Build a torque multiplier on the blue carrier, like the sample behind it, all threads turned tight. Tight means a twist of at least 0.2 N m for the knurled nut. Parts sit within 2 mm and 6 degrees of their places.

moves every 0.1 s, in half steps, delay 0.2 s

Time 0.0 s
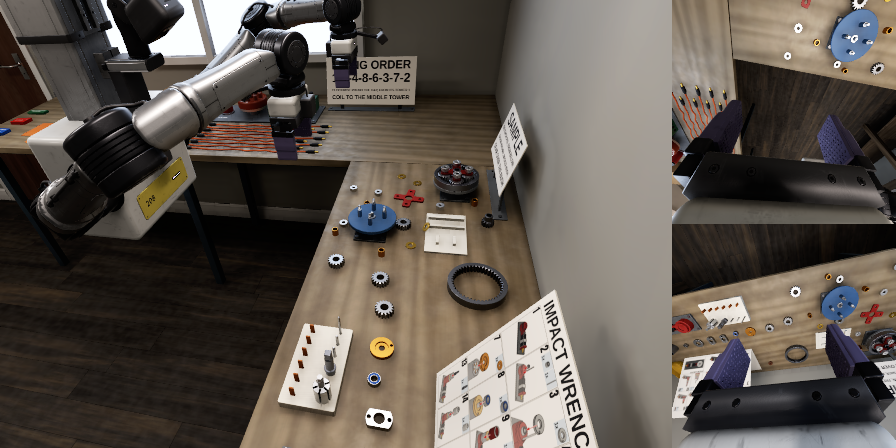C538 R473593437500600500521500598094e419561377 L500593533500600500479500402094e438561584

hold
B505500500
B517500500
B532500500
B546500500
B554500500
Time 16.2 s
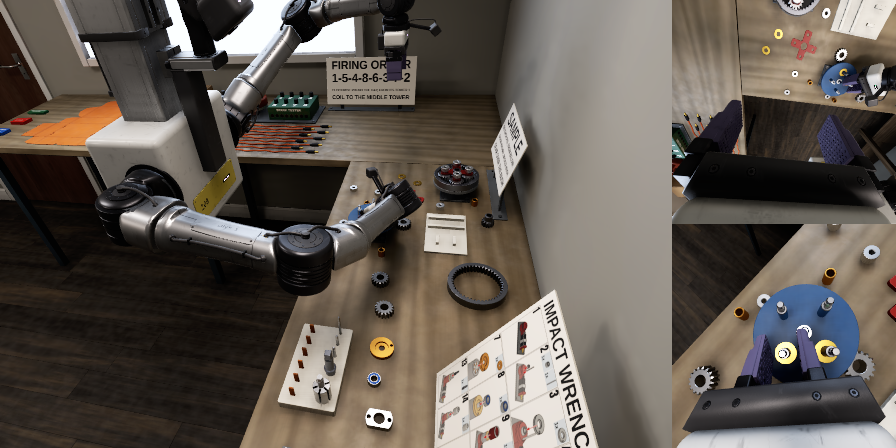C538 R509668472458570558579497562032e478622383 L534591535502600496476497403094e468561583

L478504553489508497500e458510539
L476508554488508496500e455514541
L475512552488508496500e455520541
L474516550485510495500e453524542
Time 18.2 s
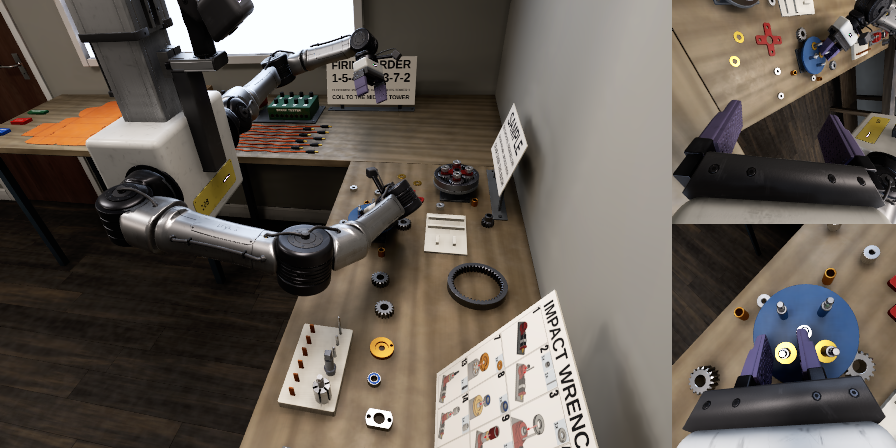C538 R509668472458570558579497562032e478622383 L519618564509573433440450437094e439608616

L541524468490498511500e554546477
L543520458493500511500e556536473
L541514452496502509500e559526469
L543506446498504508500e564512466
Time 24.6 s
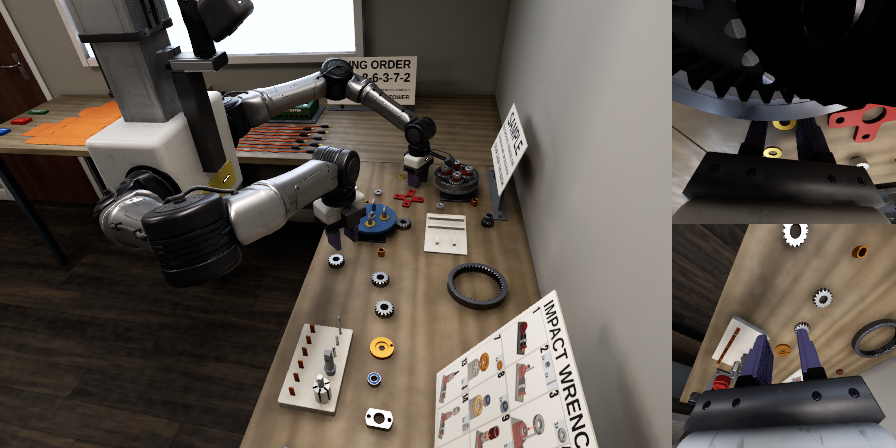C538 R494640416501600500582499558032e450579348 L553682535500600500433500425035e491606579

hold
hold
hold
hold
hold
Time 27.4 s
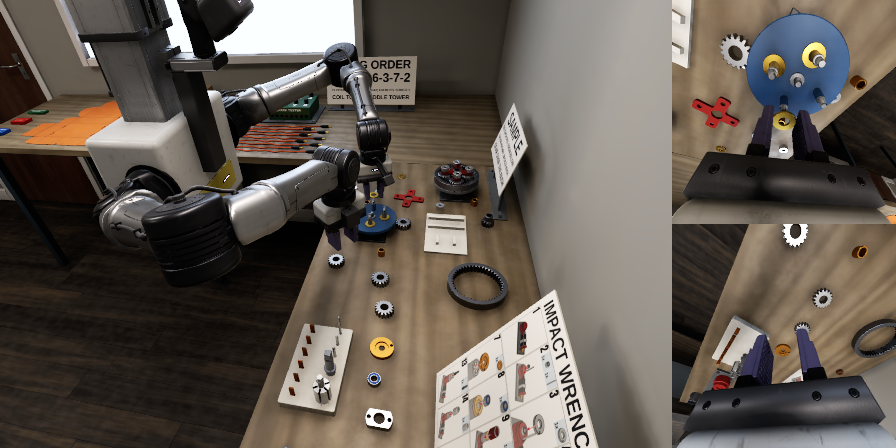C538 R494640416501600500582499558032e450579348 L514659487500600500401500486026e497591563

L501528502500502500500
L499530503
L498528501
L500528500
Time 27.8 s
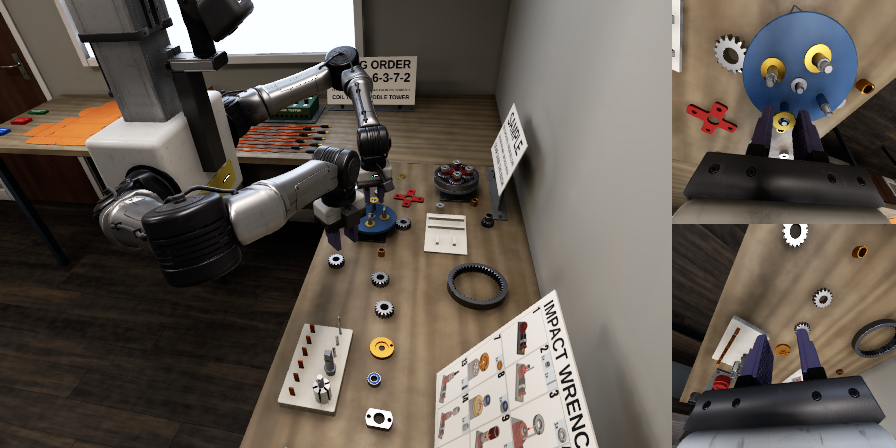C538 R494640416501600500582499558032e450579348 L514664487500600501401500486026e498593563

L500530500
L500524500
L500514500500500500510
L500506500500500500505
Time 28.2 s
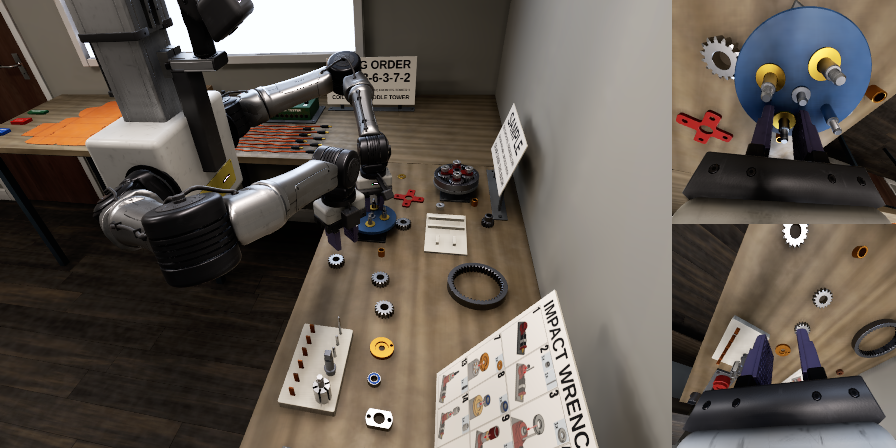C538 R494640416501600500582499558032e450579348 L514671487500600500401500486026e498597562

hold
hold
hold
hold
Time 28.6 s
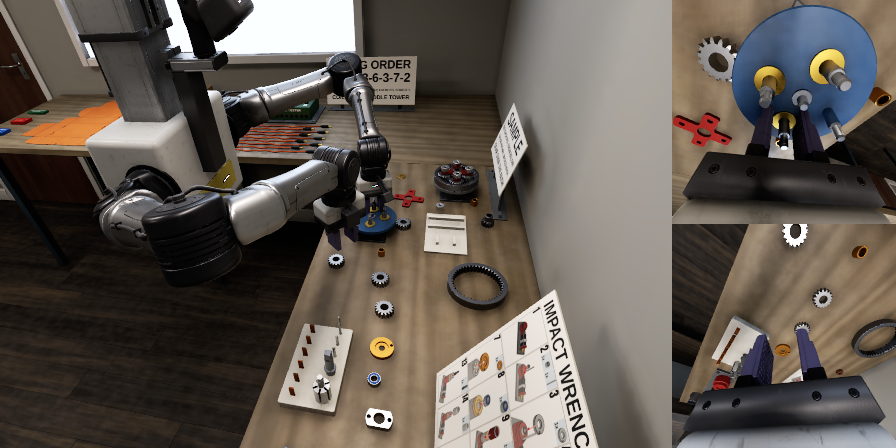C538 R494640416501600500582499558032e450578348 L514672487500600500401500486031e499598562

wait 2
L500490500e498490501
L500474500500498500505e496478500
L503452505500496500500
L507436515500492500500
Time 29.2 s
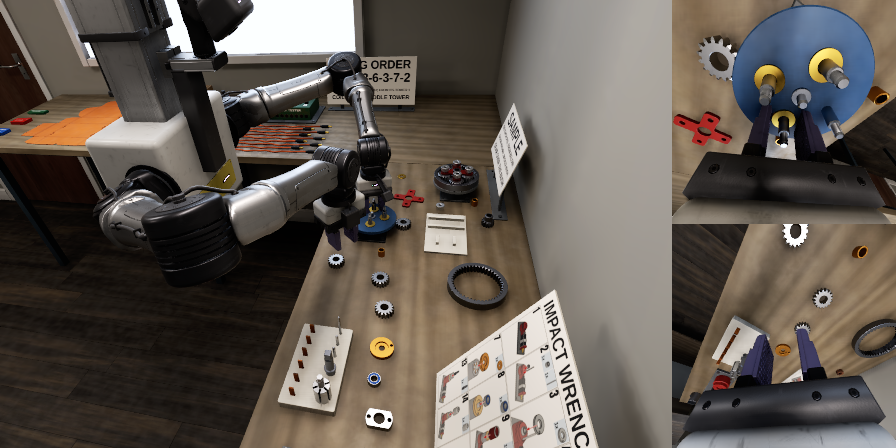C538 R494640416501600500582499558032e450579348 L514670487500600500401500486031e499597562

L517430536500480500500
L527438561500466500500
L539460584500450500500e460488566
L545484602500440500500e456500571
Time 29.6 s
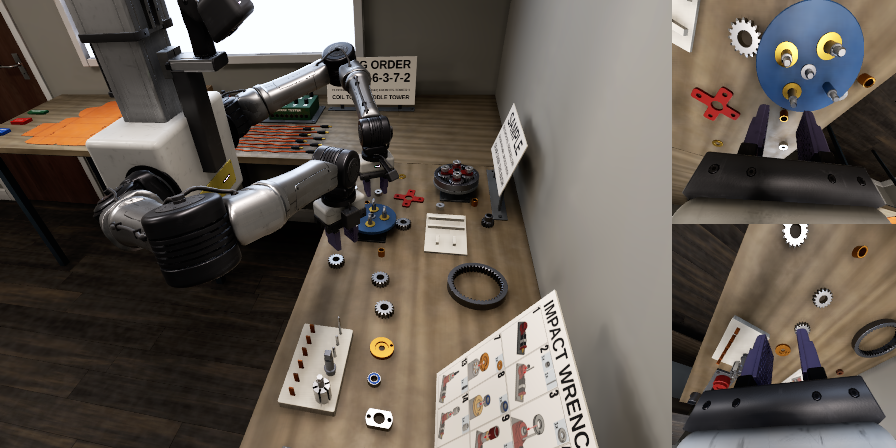C538 R494640416501600500582499558032e450579348 L517657492500600500403500475036e495591567

L550498610500436500500e455510569
L551502612500436500500e457514561
L549508608500436500500e461516551
L548518607500438500500e466518544
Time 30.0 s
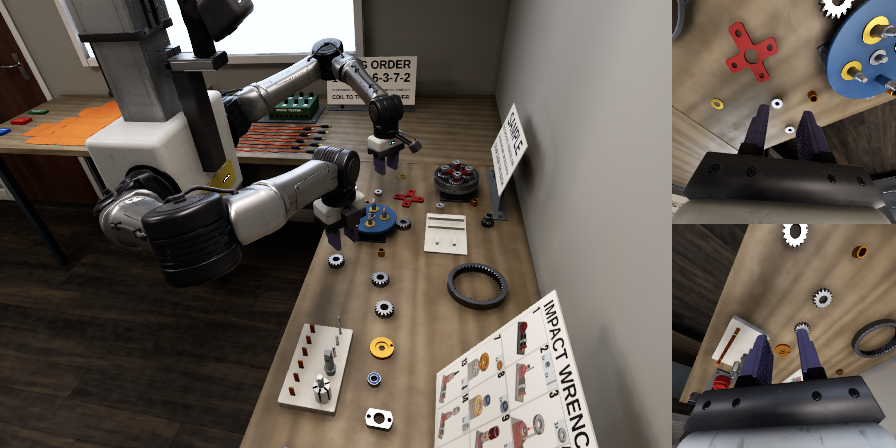C538 R494640416501600500582499558032e450578348 L526653514500600500423500436036e486591581

L545536602500442500500
L542556594502446499500
L535568577502454499500
L526566559502464499500
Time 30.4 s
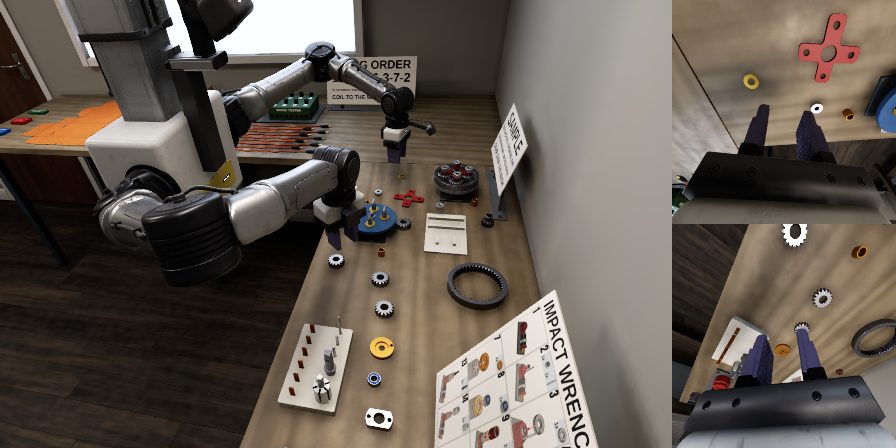C538 R494640416501600500582499558032e450578348 L536659536500600499458499409036e479595591

L515554533499480498500
L506540510
L501522502
hold
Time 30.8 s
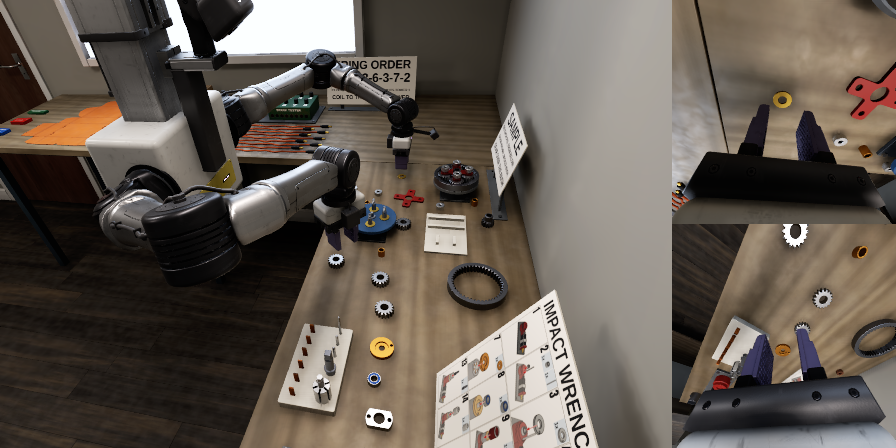C538 R494640416501600500582499558032e451578348 L541672547500600499479499402036e478601593

hold
hold
L500510500501500502500e504496495
L500524500e506502494
L500534500e509508492
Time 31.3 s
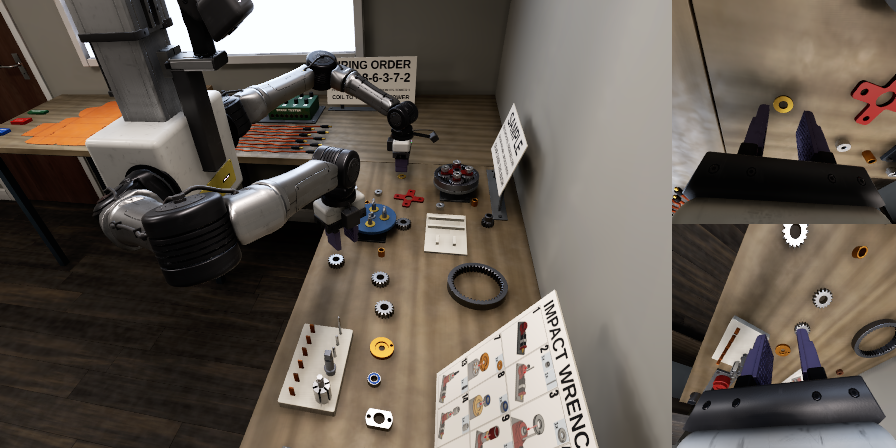C538 R494640416501600500582499558032e451578348 L541673547501600499479499402036e478602593

L498536501
L501528502
L501516502
L500506500
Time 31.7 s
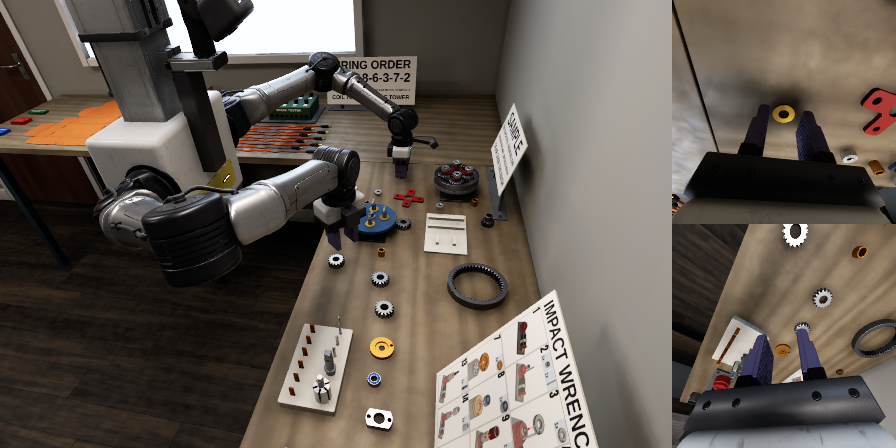C538 R494640416501600500582499558032e450578348 L541680547500600500479500402036e480604592

hold
L500500500502500499481
hold
hold
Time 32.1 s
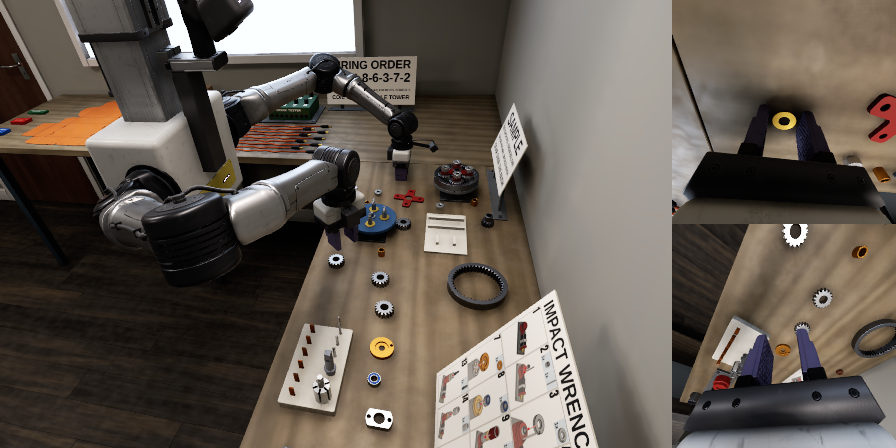C538 R494640416501600500582499558032e450578348 L541682547500600500479500402036e480605592

hold
hold
hold
hold
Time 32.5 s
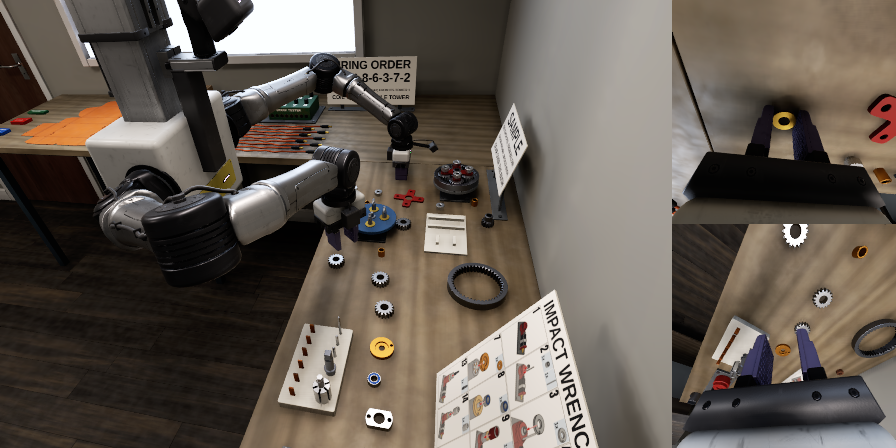C538 R494640416501600500582499558032e450578348 L541682547500600500479501402026e480604592

hold
L499488498
L497472495
L487448475
L474432453
L463422431e500462493
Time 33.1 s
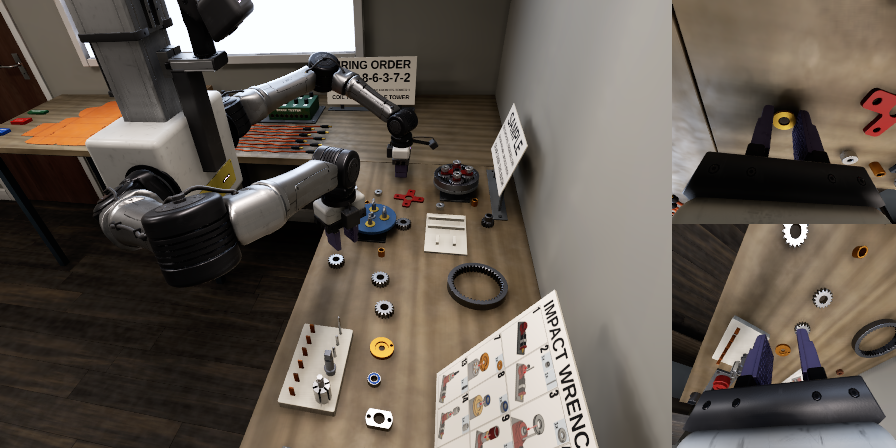C538 R494640416501600500582499558032e450578348 L541679547501600500479501402026e479604592

L455422417e509460483
L450434409499500503500e514464477
L446454402e523468468
L441476393e533474454
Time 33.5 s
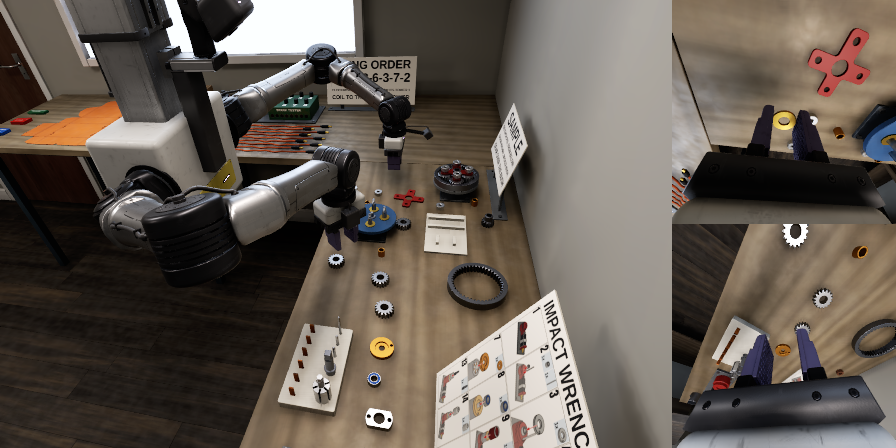C538 R494640416501600500582499558032e450579348 L532662531501600501479501402026e479596591

L438494388e540480446
L438500385e546484433
L438500385e546482426
L438502385e546480417
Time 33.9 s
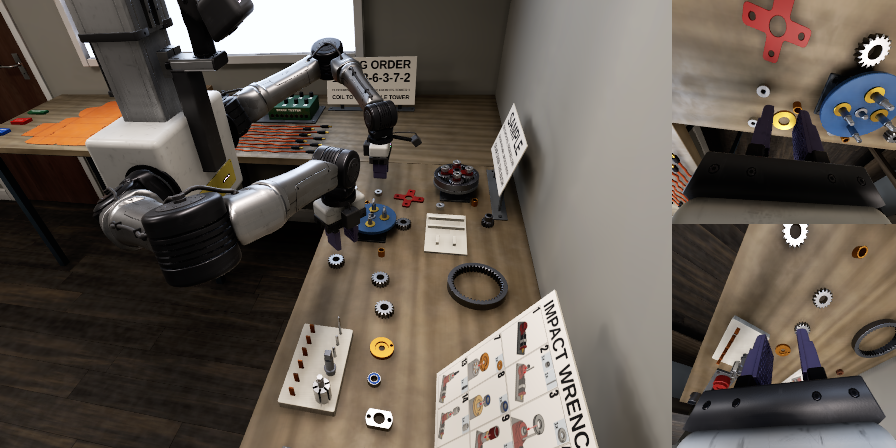C538 R494640416501600500582499558032e451578348 L520657509500600501479501402026e486591582

L441504393e542486411
L452506417e532492429
L470506446e520496451
L487506475
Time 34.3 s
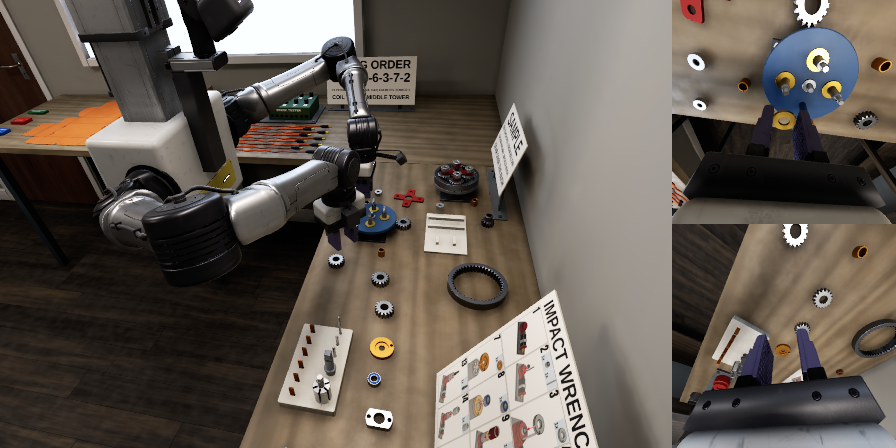C538 R494640416501600500582500558032e451579348 L507658485500600501479501402026e495587564

L496504493
L500502500
hold
hold
hold
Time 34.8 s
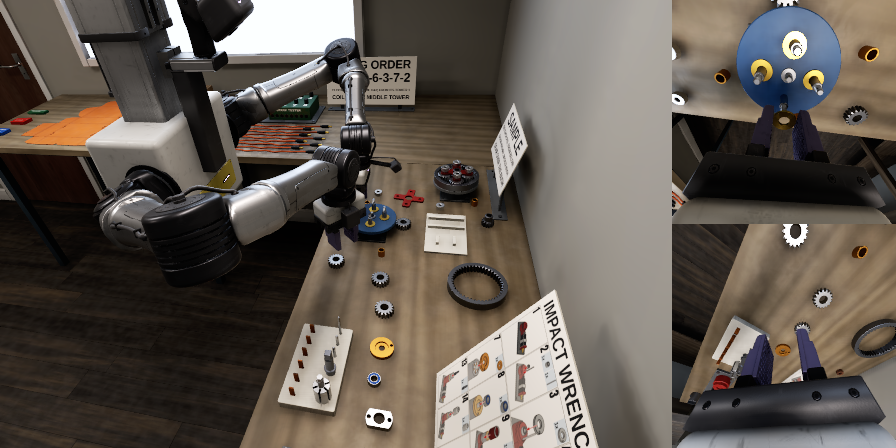C538 R494640416501600500582499558032e450579348 L504659480500600500479500402026e498586557

L500506500500498500500
L500514500
L500524500
L500530500
L500530500
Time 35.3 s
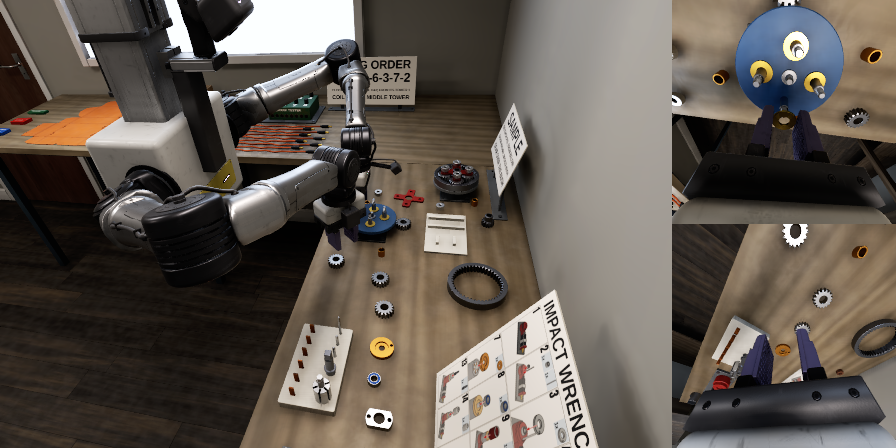C538 R494640416501600500582499558032e450579348 L504661480500600500480500402026e498587557

L500528500
L500528500
L500530500499500498500
L500524500
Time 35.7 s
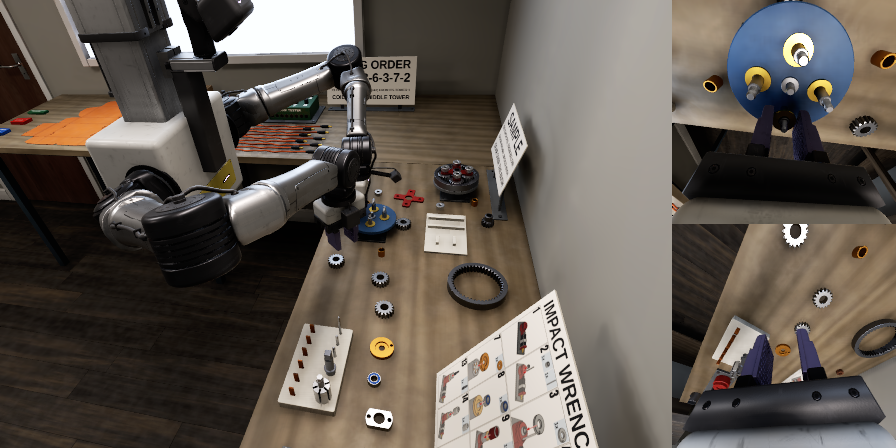C538 R494640416501600500582499558032e450579348 L504667480499600500480500402026e500591556

L500516500502500499510
L500506500500500500505
L500502500500500500500
hold
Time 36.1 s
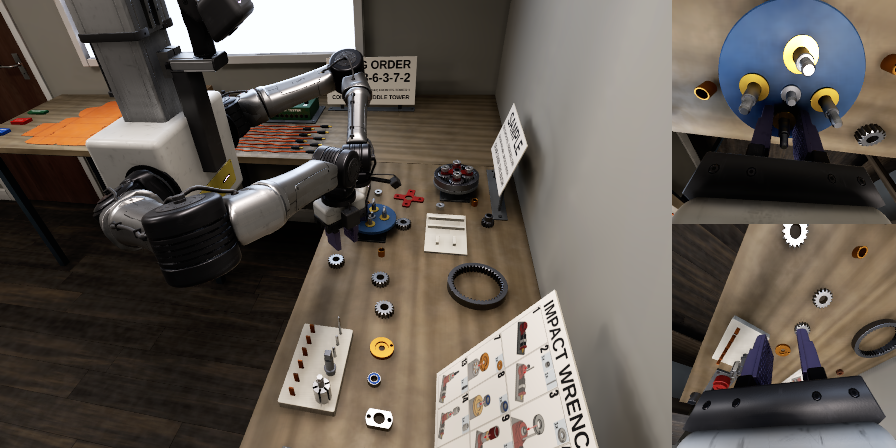C538 R494640416501600500582499558032e450579348 L504672480500600501480501402026e501594555

hold
hold
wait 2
L500490500
L499476498500500500495
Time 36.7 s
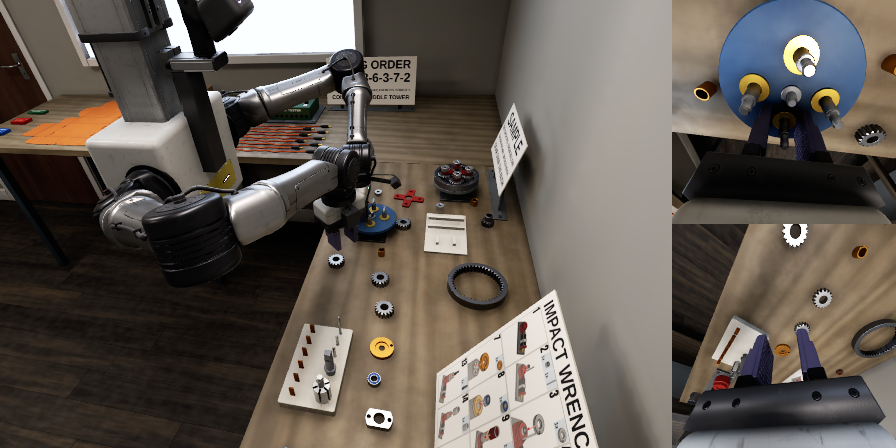C538 R494640416501600500582499558032e450579348 L504672480500600500480500402031e501594556

L496456498e492470502
L489442497e489460502
L470434490
L449438482
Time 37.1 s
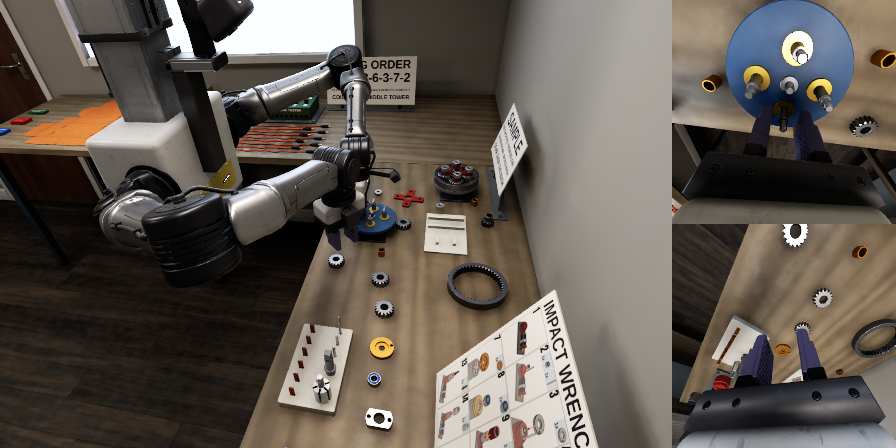C538 R494640416501600500582499558032e450579348 L503665480500600500480500402026e500591556

L436478475
L433526475
L446562481
L467574487e520536463
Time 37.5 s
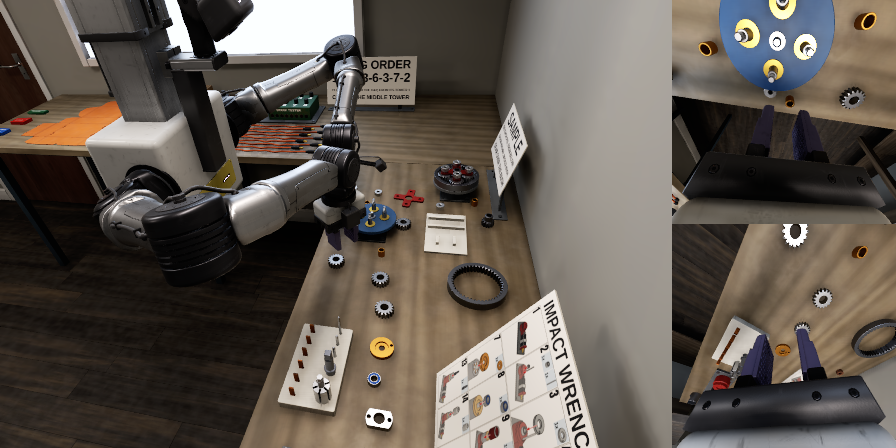C538 R494640416501600500582499558032e450578348 L492657476501600500480500402026e498583554

L485562495
L495542499
L500520500
L500506500
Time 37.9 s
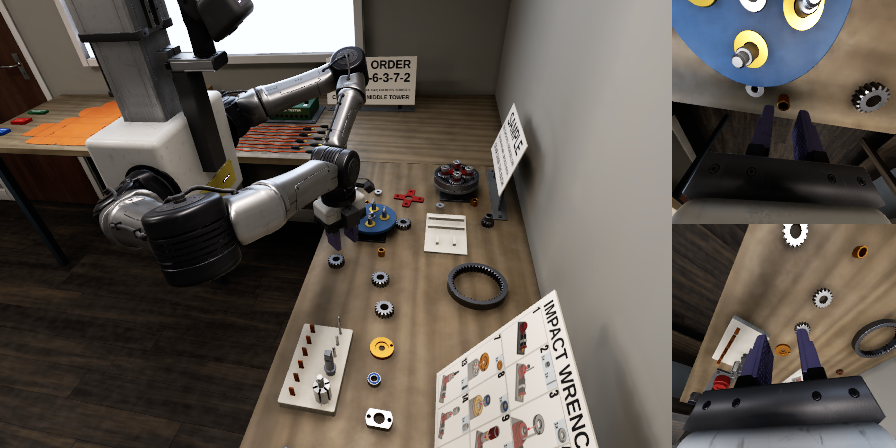C538 R494640416501600500582499558032e451578348 L486670474500600500480500402026e502590546

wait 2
L501510502
L499524503498502501500
L498534501
L498536501
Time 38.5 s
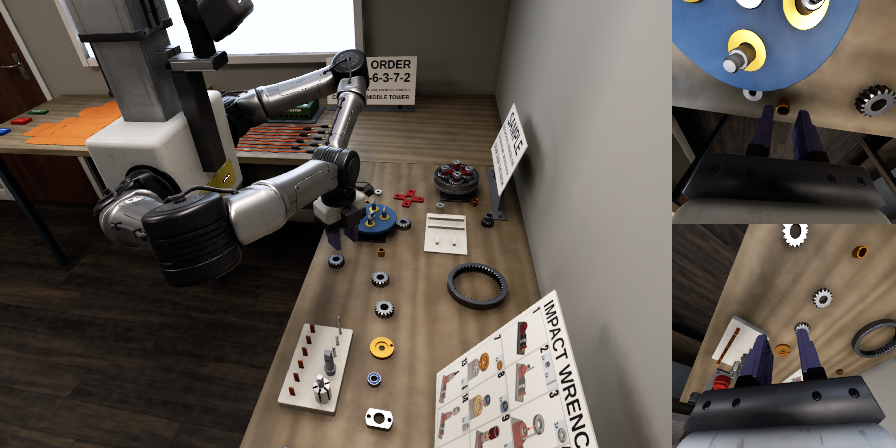C538 R494640416501600500582499558032e450578348 L486673474500600500480500402026e503592546

L500528500
L500518500
L500508500499500498500
L500502500
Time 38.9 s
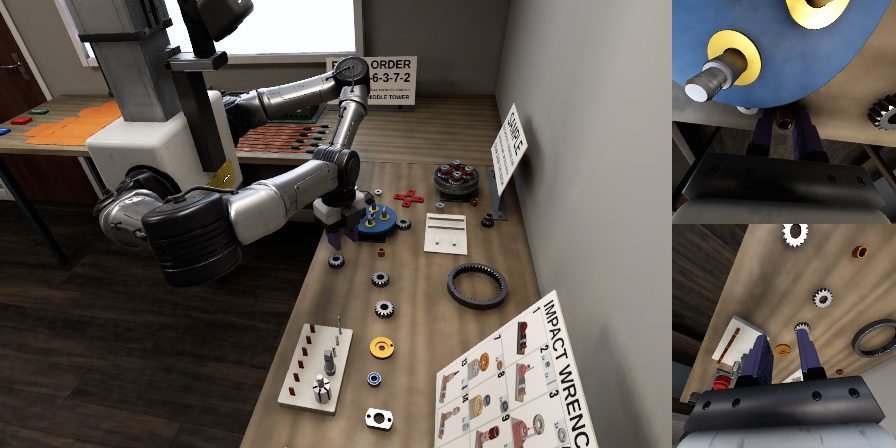C538 R494640416501600500582499558032e450578348 L486680474500600500479500402026e504597545

hold
L500500500500500500486
L500500500
hold
hold
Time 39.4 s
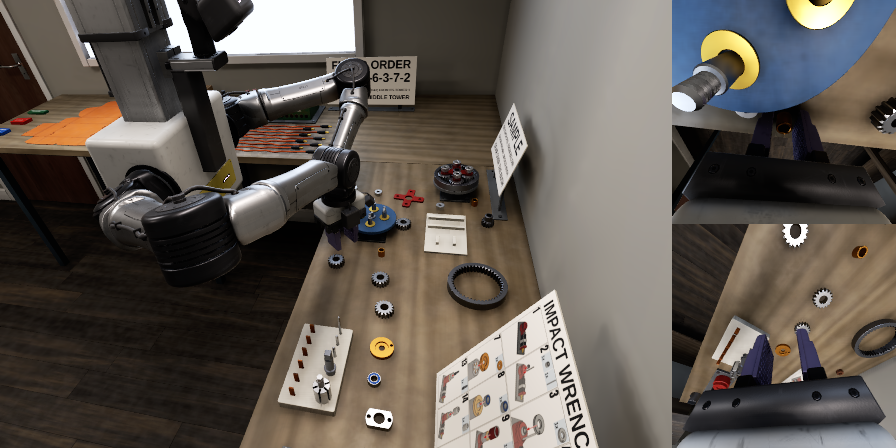C538 R494640416501600500582499558032e450578348 L486681474500600499479499402026e504598545

hold
hold
L500500500500500500494
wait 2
L500488500
L503474501e495476503
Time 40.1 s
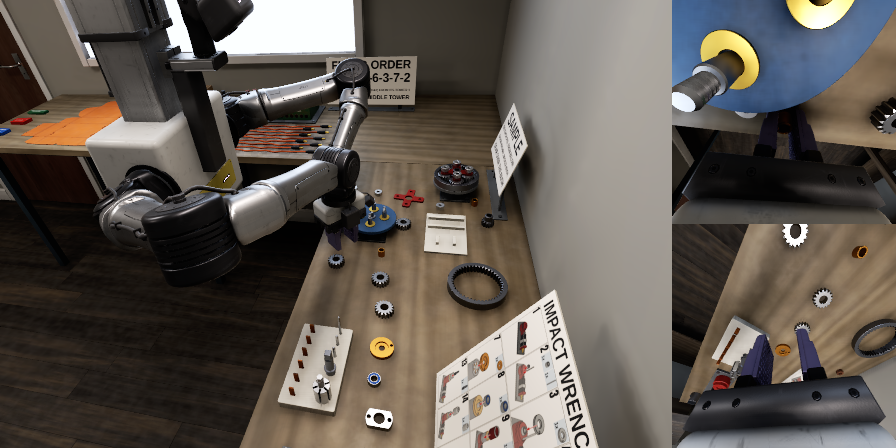C538 R494640416501600500582499558032e450578348 L486681474500600499479499402017e504598545

L508450502
L514428503
L523412507
L533410513
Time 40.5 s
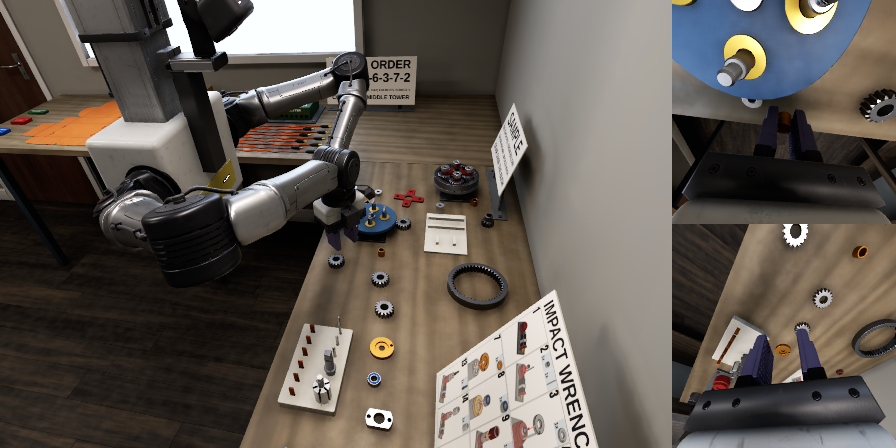C538 R494640416501600500582499558032e450579348 L487673474501600499479499402017e503594547

L554434519
L570462523e484484535
L564486522
L547502516
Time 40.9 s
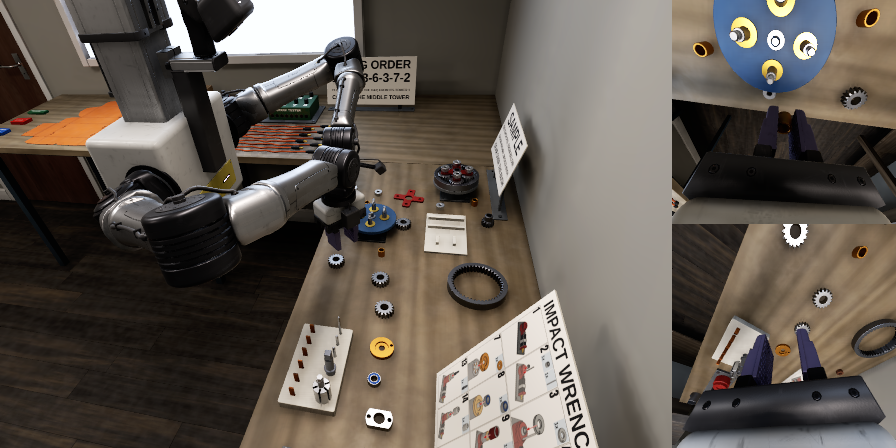C538 R494640416501600500582499558032e450579348 L496657478500600499479499402017e499585554

L521510508
R500500500
L500502500
hold
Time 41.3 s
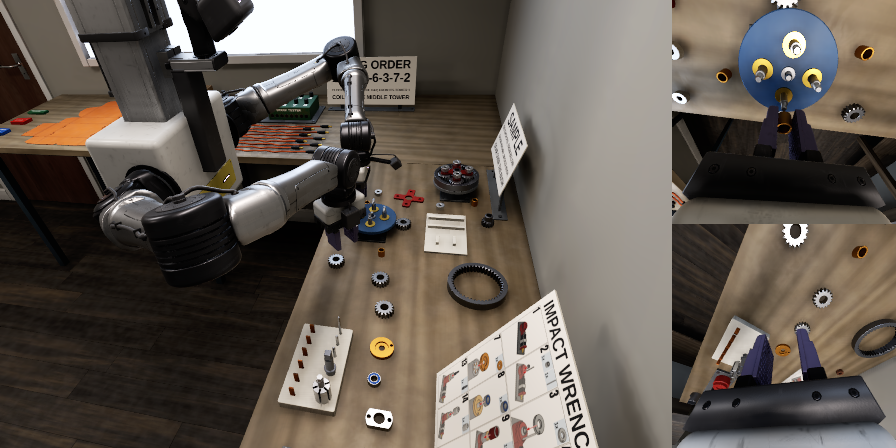C538 R494640416501600500582499558032e450579348 L504657480500600499479499402017e497585558

hold
L500506500
L500514500
L500522500502498499500
L500528500
L500530500
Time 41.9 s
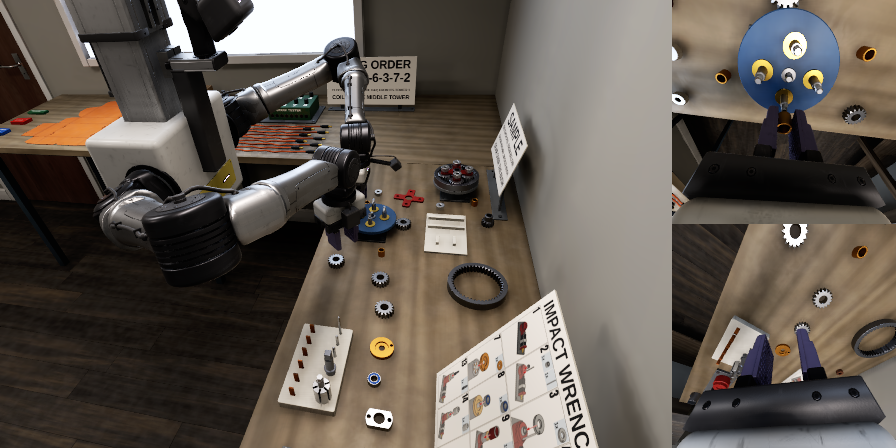C538 R494640416501600500582499558032e451579348 L504658480500600499479499402017e498586558

L500528500
L500528500
L500528500
L500522500
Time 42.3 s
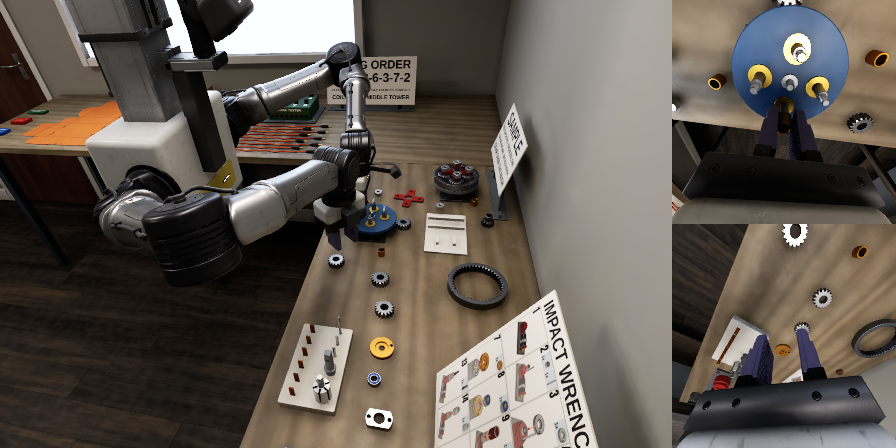C538 R494640416501600500582499558032e451579348 L504664480501600500480500402017e499589557

L500514500500500500510
L500506500500500500505
hold
L500500500
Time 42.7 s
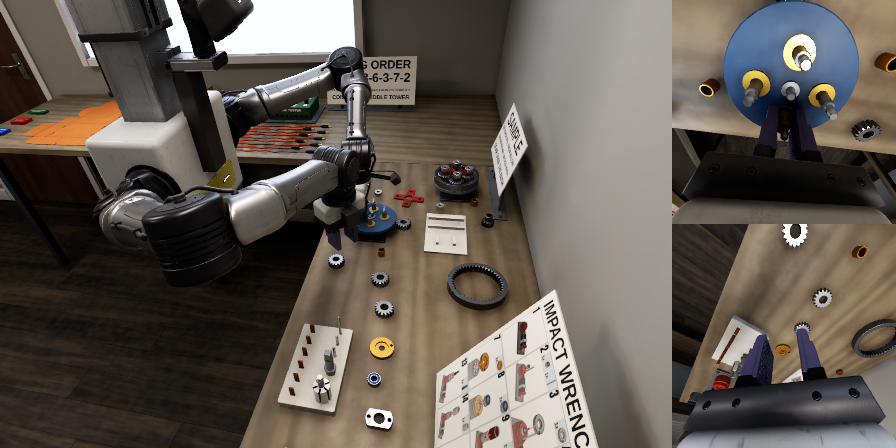C538 R494640416501600500582499558032e451578348 L504669480501600500480500402017e500592556

hold
hold
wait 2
L500488500e497486499
L501472502
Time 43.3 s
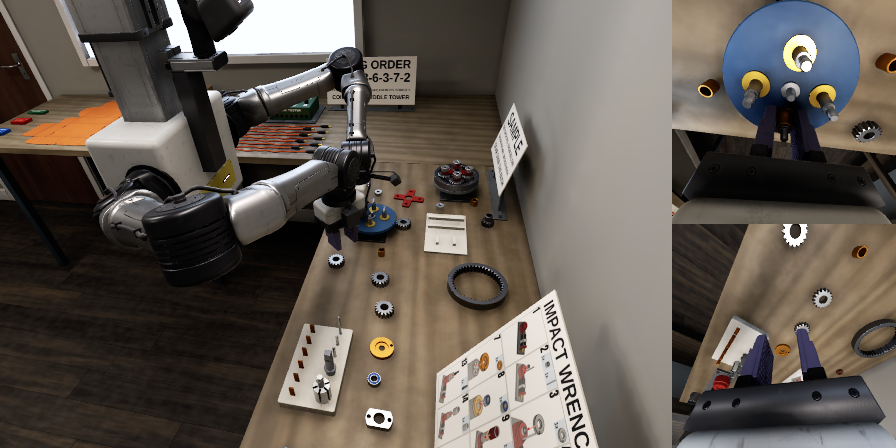C538 R494640416501600500582499558032e451579348 L504669480501600500480500402022e500592556

L502446508
L505430520500500500504
L512442551
L519468578e461490575
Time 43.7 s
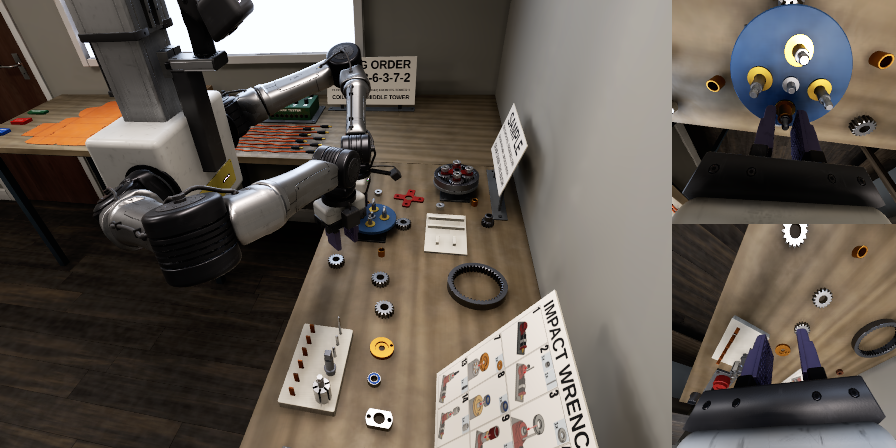C538 R494640416501600500582499558032e451578348 L504663481501600500480500402022e499589557

L521496593501500502500e458506581
L521518590e461522575
L515552563e479536550
L509578534e500542519
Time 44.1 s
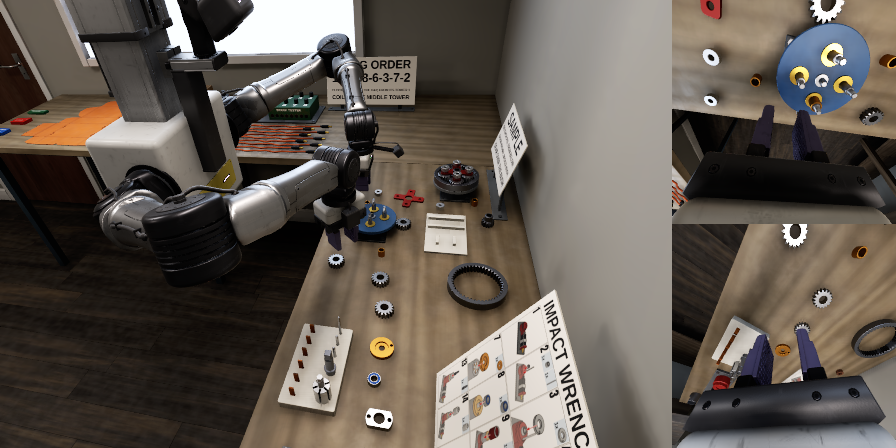C538 R494641416501600500582499558032e450579348 L508655495501600500480500402026e491586572

L503572512e509534499
L500552504e509524495
L501524502e503508498
L501508502e502504496
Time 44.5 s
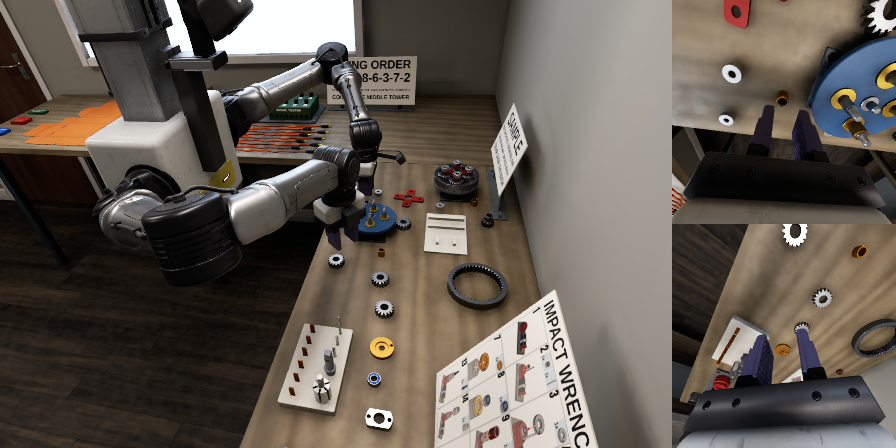C538 R494640416501600500582499558032e451578348 L510667505500600500480500402026e489594578

hold
hold
L500512500
L498524501498502501500
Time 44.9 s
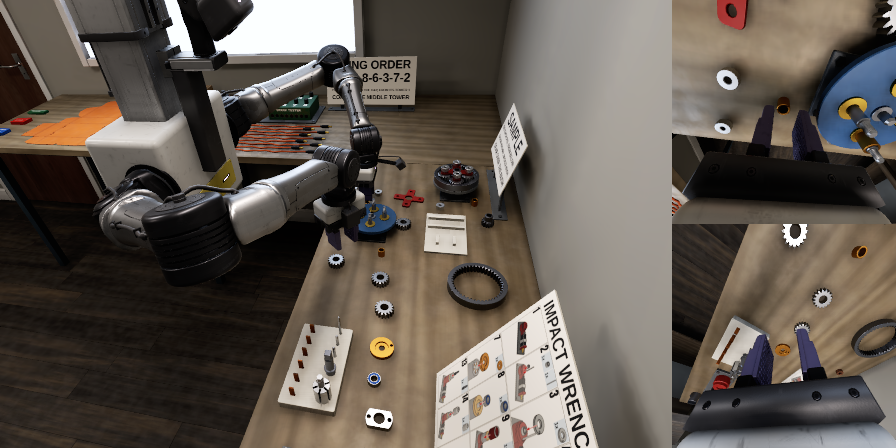C538 R494640416501600500582499558032e451578348 L510672505500600500480500402026e490595578

L498534501
L498536501
L500528500
L500518500
